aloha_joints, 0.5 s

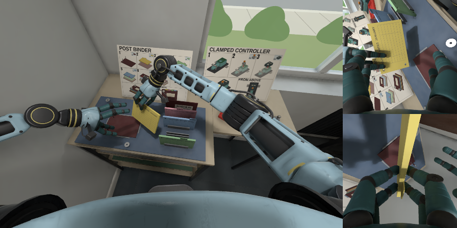R joints 62 3 -64 64 -97 77 93, 492 122 176, -16 55 -82, -69 53 49, 1, tips 19 -6 128, 19 12 131, -19 8 131, -19 -9 128. L joints 0 96 -24 130 119 -28 -49, 398 201 199, 31 -68 -67, -37 56 -74, 112, tips 19 66 131, 19 -66 131, -19 -66 131, -19 66 131. Torso joints 821. Base. Camera 124 -1 650, 54 -3 -84, -5 -100 0
[-0.005, 1.673, -0.420, 2.264, 2.081, -0.491, -0.848, 1.00, 0.019, 0.066, 0.131, 0.019, -0.066, 0.131, -0.019, -0.066, 0.131, -0.019, 0.066, 0.131, 1.087, 0.053, -1.109, 1.116, -1.701, 1.344, 1.628, 0.01, 0.019, -0.006, 0.128, 0.019, 0.012, 0.131, -0.019, 0.008, 0.131, -0.019, -0.009, 0.128, 0.821, 0.000, 0.000, 0.000]

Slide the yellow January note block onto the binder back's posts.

[0.045, 1.416, -0.495, 2.258, 1.962, -0.532, -0.991, 1.00, 0.019, 0.066, 0.131, 0.019, -0.066, 0.131, -0.019, -0.066, 0.131, -0.019, 0.066, 0.131, 0.969, 0.257, -1.088, 1.508, -1.874, 1.155, 2.122, 0.00, 0.019, 0.013, 0.118, 0.019, -0.025, 0.103, -0.019, -0.031, 0.097, -0.019, 0.017, 0.114, 0.821, 0.000, 0.000, 0.000]
